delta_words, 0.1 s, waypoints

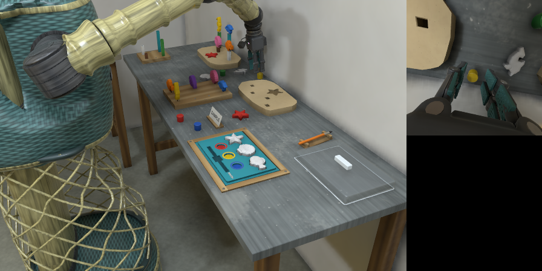R 217 658 1671, 11 99 2, -26 1 97, 41. Base. Camera 1497, -2 52 86, 100 4 0

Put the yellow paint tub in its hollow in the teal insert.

R right 2 down 26 B500500500
